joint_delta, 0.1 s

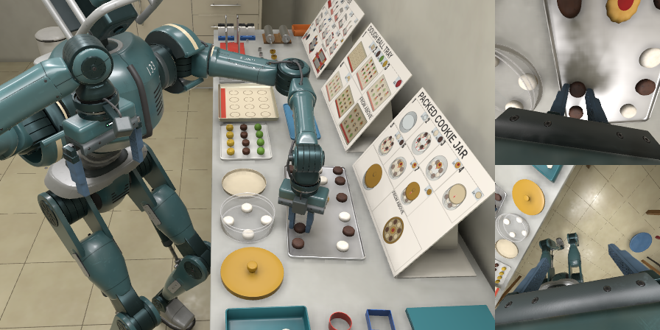R joints 127 57 -87 116 -55 110 -114, 324 -230 330, 0 0 -100, 0 -100 0, 110. L joints 84 30 -96 84 -95 81 -19, 514 143 22, 0 1 -100, 96 29 0, 31. Torso joints 337. Base. Camera 886 -596 821, -47 65 -60, 80 60 1

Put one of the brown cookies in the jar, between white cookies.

L500500500500500500500495
